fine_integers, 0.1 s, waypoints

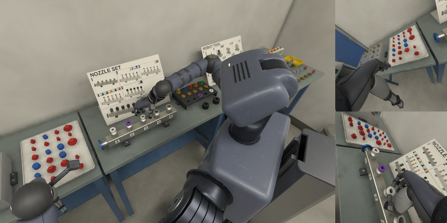R 508 -94 100, 0 0 -100, 94 33 0, 12, tips 18 27 107, 18 64 108, 6 45 65, -10 43 57, -22 41 52. L 471 389 168, 0 0 -100, -100 0 0, 96, tips 15 12 123, 21 -106 124, 4 -106 125, -13 -107 122, -28 -104 102. Base. Camera 56 359 761, 39 -60 -70, -83 -56 1
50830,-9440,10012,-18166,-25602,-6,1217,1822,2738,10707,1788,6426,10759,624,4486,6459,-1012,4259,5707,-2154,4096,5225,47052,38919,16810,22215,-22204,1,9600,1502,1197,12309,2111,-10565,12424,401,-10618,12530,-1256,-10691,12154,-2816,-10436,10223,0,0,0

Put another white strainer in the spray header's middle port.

50828,-9438,9953,-18187,-25604,46,1003,1772,2788,10708,1788,6276,10710,626,4494,6460,-1023,4286,5688,-2108,4093,5225,47066,38920,16797,22214,-22204,-1,9600,1502,1196,12309,2111,-10565,12424,401,-10618,12530,-1256,-10691,12154,-2817,-10436,10223,-1,0,-10
